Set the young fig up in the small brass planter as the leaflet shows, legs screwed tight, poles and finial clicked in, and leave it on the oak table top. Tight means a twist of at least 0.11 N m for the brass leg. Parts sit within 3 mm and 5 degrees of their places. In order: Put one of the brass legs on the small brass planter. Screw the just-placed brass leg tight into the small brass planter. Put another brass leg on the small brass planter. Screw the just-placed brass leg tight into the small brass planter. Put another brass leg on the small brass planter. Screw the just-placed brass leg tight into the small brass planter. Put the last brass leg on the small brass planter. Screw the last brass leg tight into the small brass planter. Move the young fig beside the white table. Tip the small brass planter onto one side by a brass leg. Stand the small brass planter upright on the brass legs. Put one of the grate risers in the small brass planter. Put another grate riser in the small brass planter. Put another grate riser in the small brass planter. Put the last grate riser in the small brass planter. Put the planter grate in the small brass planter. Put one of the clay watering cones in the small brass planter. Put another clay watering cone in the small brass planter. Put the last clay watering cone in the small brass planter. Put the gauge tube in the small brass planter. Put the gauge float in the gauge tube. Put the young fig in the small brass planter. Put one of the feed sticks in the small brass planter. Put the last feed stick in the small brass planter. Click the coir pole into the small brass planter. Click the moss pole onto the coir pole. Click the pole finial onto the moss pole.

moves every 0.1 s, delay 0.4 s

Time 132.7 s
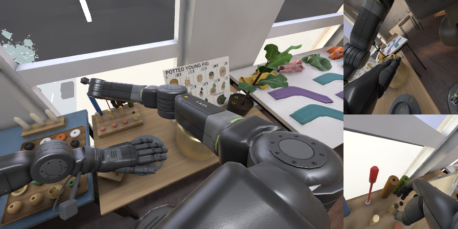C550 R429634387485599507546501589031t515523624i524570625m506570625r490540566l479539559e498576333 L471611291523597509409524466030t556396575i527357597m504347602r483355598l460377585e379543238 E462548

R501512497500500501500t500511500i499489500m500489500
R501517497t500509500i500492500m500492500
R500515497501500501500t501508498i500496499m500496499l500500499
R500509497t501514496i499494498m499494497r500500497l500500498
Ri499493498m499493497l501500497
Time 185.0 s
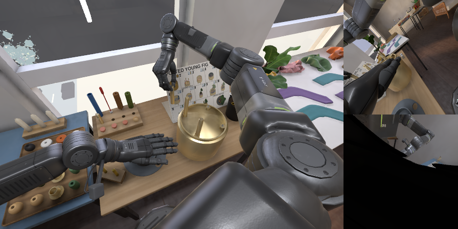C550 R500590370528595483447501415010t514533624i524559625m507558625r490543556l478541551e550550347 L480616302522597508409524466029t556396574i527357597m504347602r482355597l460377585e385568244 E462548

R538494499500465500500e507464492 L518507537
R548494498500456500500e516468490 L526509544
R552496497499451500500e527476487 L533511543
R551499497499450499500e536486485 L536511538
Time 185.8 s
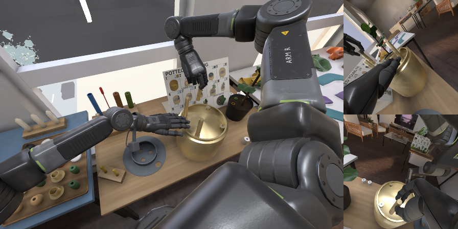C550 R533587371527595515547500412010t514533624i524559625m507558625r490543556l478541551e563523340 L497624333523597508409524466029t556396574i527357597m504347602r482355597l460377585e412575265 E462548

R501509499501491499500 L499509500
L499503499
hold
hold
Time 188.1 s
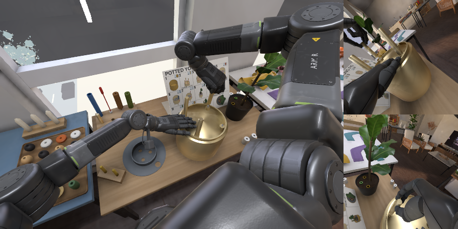C550 R542593370517595527585500447010t514533624i524559625m507558625r490543556l478541551e575526336 L501634336523597509409524466030t556396574i527357597m504346602r482355597l460377585e420581267 E462548

L499506499t499500501i499500501m500503503r500501501l501500500
L499506499m500503504l500501501
L499506499t498500501m500505505l500501501
Li500503503r501502503
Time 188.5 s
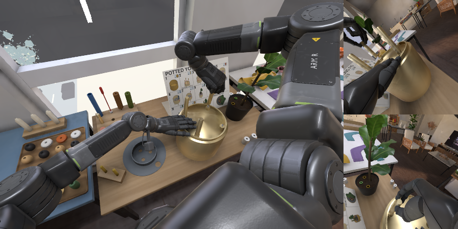C549 R542593370517595527585500447010t515533624i524559625m507558625r490543556l478541551e575526336 L502635337524596510410526466031t557396574i527356596m504344599r482354596l460377584e420583266 E462548

L499505498t497499501i500504504m501505506r501503503l500501502
Li500503503
Lm501505506
Lt497499500m501507507r501503503
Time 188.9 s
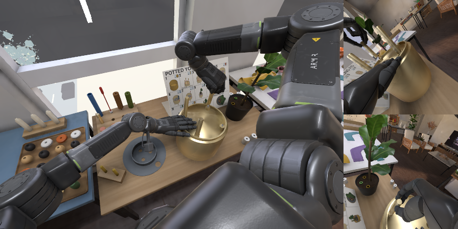C549 R542593371517595527585500447010t515533624i524559625m506558625r490543556l478541551e575526337 L502636337525596510410527467032t557397574i527355595m504344599r482354596l460377584e420584266 E462548

R499502499498500499500 L499507499i500503503m501507508r501503504
R499507499496500499500 Lt497499500
R499509499497500499500 L498508498t496498500
R499509499 Li500503504m501508508l500502502
R499505499 L498509498m501508509
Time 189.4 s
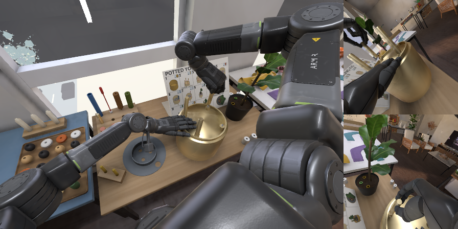C550 R542593370517595526585500447010t515533624i524559625m506558625r490543556l478541551e575526337 L502636337526596511410528467032t557397575i527356596m504345599r482355596l460376584e420584266 E462548

Lt495498500l500502503
R500500499 Lt496499500i500504504m501509510r500504504
hold
Lt497499500l500504505
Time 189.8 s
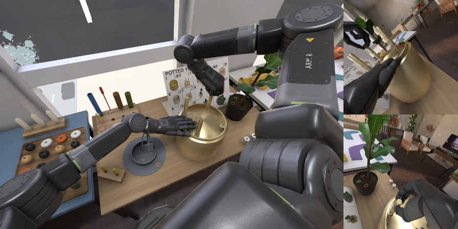C549 R542597370518596523585497447010t515533624i524559625m506558625r490543556l478541551e573527338 L502636337526596511410528467031t556396575i527356596m504345600r482355597l460377585e420585265 E462548

L498510498t496498500i501504504m502509510l500505505
hold
Li501504505
Lt497499499m502508509r501503504l500501501
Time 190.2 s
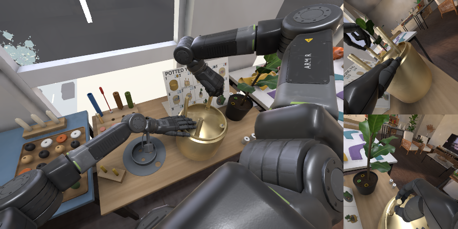C549 R542597370518596523585497447010t515533624i524559625m506558625r490543556l478541551e573527338 L502636337527596512410529467031t556397575i526356596m504345601r482356598l460376584e420585266 E462548

R500499500
Lt495498499m502508508r501503503
hold
Lt497499500
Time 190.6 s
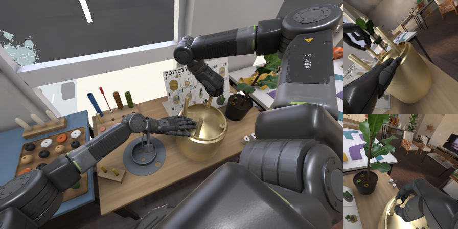C549 R542597370518596523585497447010t515533624i524559625m506558625r490543556l478541551e573527338 L502636337527596512410529467031t556396575i527356597m504345601r482356598l460378586e421585265 E462548

R499499499500501500500t500509498i499496499m500495498 Lt495498500m502511510l499501501
R499500499500504500500t500502500i500499500m500499500 Lr501503504
R500500499500504504500t500499500i500501500m500501500 Lm502511511
R502501500500500518500t500499500i500501500m500502500e534520486 Lt494498500m502511511
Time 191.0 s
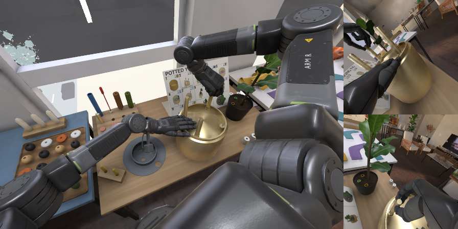C549 R542597370518596523585497447010t515533624i524559625m506558625r490543556l478541551e573527338 L502636337527596512410529467031t556396574i527356596m504345600r482355597l460377585e421585265 E462548

R502502500500496528500t500498500i500502500m500502500e551537477
R502502500501497524500t500497500i500502500m500502500e541540480
R502500500501499514500t500494500i500507500m500509500r500499502l500499501e524529487
R501499501501500506500t500496500i499507499m500507500r500497503l500499504 Ll500502502
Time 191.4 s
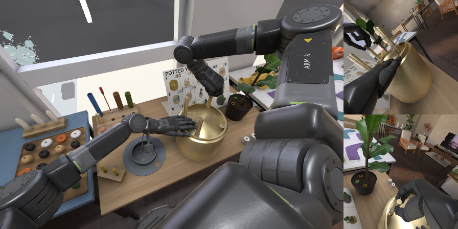C549 R542597370514596522583501444013t515531624i524561626m507559626r490543556l478541551e579531336 L503636337527596512410530467030t556396574i527356597m504346600r482355597l460377585e421585265 E462548

R499498501i499504499r500499505l500499503 Lt494498500i501505505
Rr500499503l501499505 Lr501503503
Ri500499500r500500502l501499504 Lm502511512l501502502
Rr500500502l501499504
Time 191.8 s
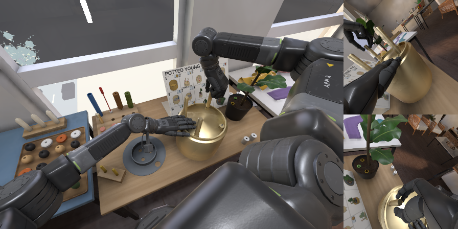C549 R541598371485596523581526447023t515527624i524566626m507566626r490542557l478541552e590542330 L502636337527596512410530467030t556396574i527356597m504346600r482355597l460377585e420585265 E462548

Rr500500502l500500502 Lm503512513l500501501
Rr500500502
Rr500500502l500500501 Ll500500501
Rr500500502 Lt493497500m502513513
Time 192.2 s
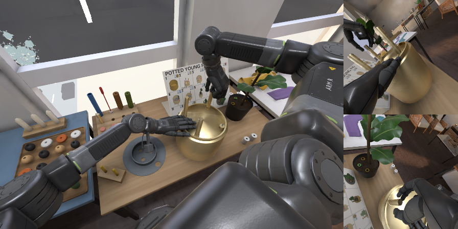C549 R542597371484596524580527447027t515526624i523568625m507568626r490541561l479539558e590542330 L502636337527596512410529467030t556396574i527357597m504346601r482355597l460378586e420585265 E462548

Rr500500502 Ll500501502
hold
Lt495498500
R499500500 Ll500503504
Rr500499501 Lt494498500l500504504
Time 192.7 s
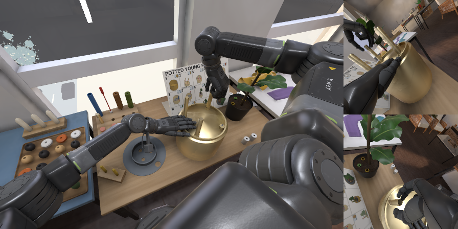C549 R542597371484596524580526447026t515526624i524568625m507568626r490541565l478539560e590542330 L502636337527595512410530467030t556396574i527357597m504346601r482355598l460377585e420585265 E462548

hold
Lm503513511l500503502
Lt493497499m503511510
R499500501 L497511498m503511510r500500501l499502501
R500500501500504503500 Lm503512511l499502501
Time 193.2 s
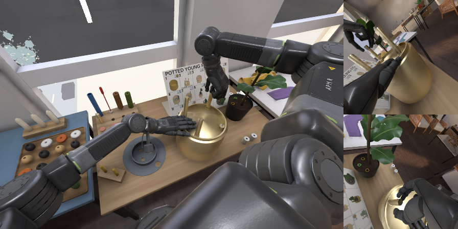C549 R542598371484596524580526447026t515526624i524568625m507568626r490540566l478539560e590542330 L502635337527595512410530467029t556397575i527358598m504347603r483356599l461377585e420585266 E462548

R500500501501509507500 Li500503503l499502501
R501500500502512509500 Lr501500500l499502500
R501500500502512509500 Lt492497499i501502503l499502500
R500500500501513509500 L497510498r500500499l499502500
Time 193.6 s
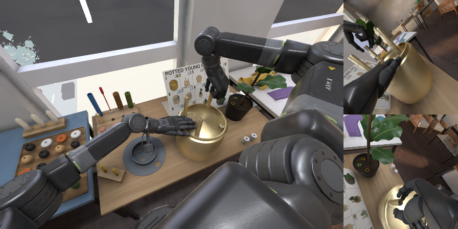C549 R542598371483596524579528445026t515526624i524568625m507568626r490540566l478539560e590543330 L502635337527595512410530468029t556396575i527358598m504347602r483356599l460377586e420585266 E462548

R500500500501513508500 Ll499501499
R500500500501509505500 Ll499501498
Li501503503r500499498l499500497
R499499500500501501500 Lr500499498l500500498
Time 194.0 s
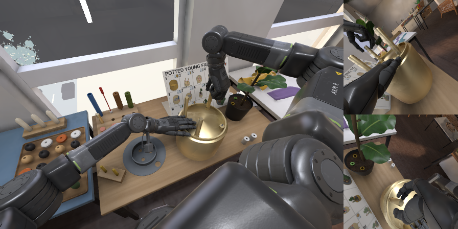C549 R542598371477593529566537435026t515526624i524568625m507568626r490540566l478539560e593544327 L502635337527596512410529468029t556396575i527357598m504347602r483356599l460377585e420585266 E462548

Lr500499498l501500501
Li501502502m504512512r499499497
Rt500504500i500497500m500495499 Li501501501r499499497
Rt500505500i500491500m500494499 L497510498r499499496l500499500
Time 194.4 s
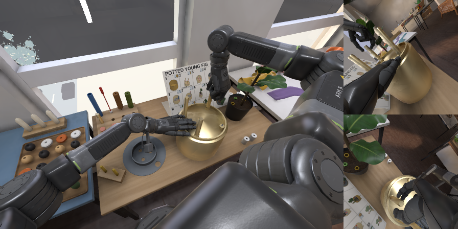C549 R542598371474591533556542428026t515526624i524568625m507568626r490540566l478539560e596546325 L502635337527596512410529467029t555396574i527357598m504347602r483356599l459378583e420585266 E462548

Ri500496500m500494500 Lt493498501m503512512r499498495l500501501
Rt500504500i500501500m499500500 Li500502502r499497493l500500501
Rt500504500m500501499 Lr500500499
Rt500504500 L498510499t493499502r500502503
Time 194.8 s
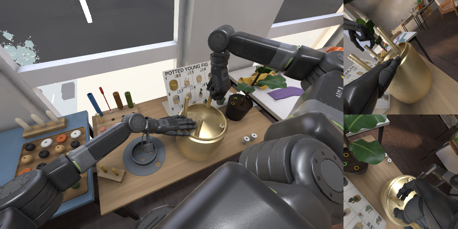C549 R542598371474591533556542428021t515529624i524565625m507566626r490540566l478539560e596546324 L502636337527596511410529467029t555395573i527356597m504346601r482354597l460377585e420585266 E462548

Rt501507498i499495499m500494498r500500499 Li501503503m504513513l500503503
Rt502518493i498488497m499487496r500500497l501500497 Lr500502504
Rt504528486i498483494m499481492 Lm504513513r501502503l500504504
Rt504529486r500500497 Lr500500501l500504504
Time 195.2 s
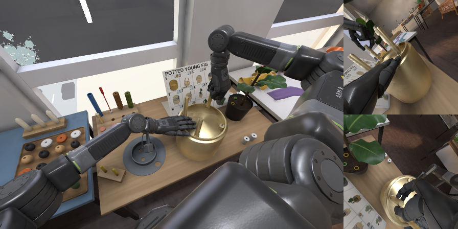C549 R542598371474591533556542428017t515533624i524566625m506566625r490540566l478539560e596546325 L502636337527596511410529467029t555395573i527356596m504346601r482354594l460375583e420585265 E462548

Rt503530486m499481492r500500497l501500497 Li500502502l499501500
R499499501501500500500r500500497 L497511498m504512511l499501499
R499499501501503500500t503529486r500500497l500501498 Lm504511510l499501499
R498499500501514500500r500500497l500500498 Ll499501499
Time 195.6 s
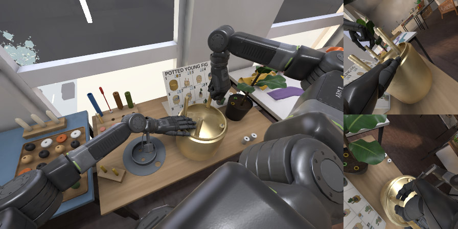C549 R542598371474591532556541428013t515535623i524561625m506565625r490540563l479539557e596546325 L502635337527595512410530467029t555396574i527358598m504347603r482356598l461377586e420585266 E462548

R498499500501527501500 Ll499501499
R497499500501541501500i497487496r500501498l500501498 Ll499501499
R497500500502551500500 Li500501502l499504502
R496500500502555500500 Ll499500497
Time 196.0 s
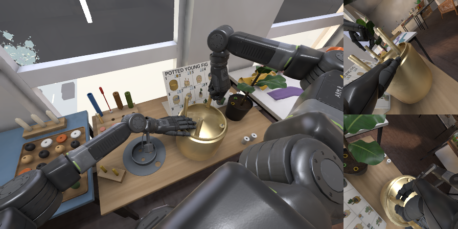C549 R542598371476591533553541426012t515535623i524561624m505564625r490540560l479540554e595545325 L502635337527596512410529467029t555396574i527358598m504347603r482355597l460377585e420585266 E462548

R496500501501557500500t503528487r499501499l500501499 Li500501501l499500498
R497500502501557500500 Li500501501l499499497
R497500502502556500500 Lt494499502l501500502
R498500502502556500500t502527488r500501499
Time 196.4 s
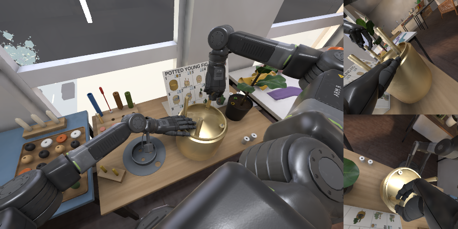C549 R542598372500591541501541409012t515535623i524561625m505564626r490540558l479541552e595545326 L502635337527596512410529467029t555396574i527357597m504346602r482355597l460378586e420585266 E462548

R498500503501556500500 Li500502502r501501501l501502503
R499500503501557499500 L498509499m504513513l500500501
R499500503501557498500t501526489i498488496m501483492r500502499 L498510499
R500500503501556498500 Li500502503
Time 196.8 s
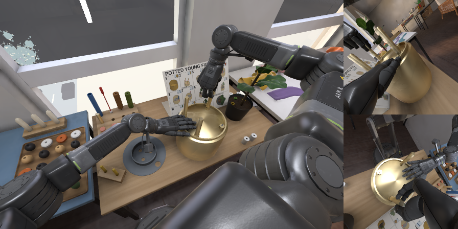C549 R542598371532591525429541443012t516535623i524561625m505564626r490541557l478541551e597546324 L502636337527596511410529467030t555396575i527356596m504346601r482355597l460377584e420585266 E462548

R501500503501556499500t501526489 Lm504514513r500501502l500501501
R501500502500556499500t501525489i497489496 Lt494498500m504514514l500502502
R502500502499556499500i497490496
R502500501499556499500m500483492 Li499503503r499500500l500502503
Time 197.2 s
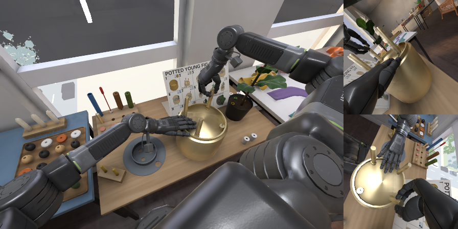C549 R542598371541591498409541504012t515535624i524561625m505564626r490543556l478541551e599547322 L502636337527596511410529467031t555396575i527356596m504346601r483355597l460375583e420585266 E462548

R502500501499556499500e502503497 Ll500503503
R502500500499556499500 Li499502502l499502501
R502500499498556499500t501527488i497489496 Li499502502m504513513
R502500499498556499500 Lt494498500m504513513
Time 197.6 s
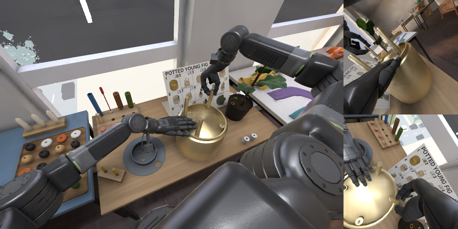C549 R542598371523591466447541574012t515535624i524561625m506564626r490543556l478541551e602548318 L502635337527595512410530467030t556396575i527357597m504346602r482355598l460376584e420585266 E462548

R501500499498557500500 Lm504513513l500502502
R501500498499557500500 Lm504513513r500501500l500502502
R501500498499553500500m499482492
R500500498498543500500 Lm504514513r501501501
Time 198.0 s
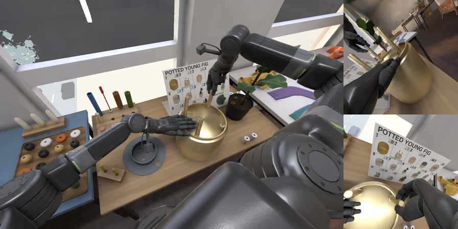C550 R542598371492591460517541590013t515535624i524561625m506564626r490543556l478541551e602548317 L502635337527595512410530467030t555396574i527356596m504345601r482354597l460377585e420585265 E462548

R500500499498530501500 Lr501502502
R500500499499516501500t502528487i498488496m500481491 Lm504515513
Lm504516514l500501501
Li500503503r500503503
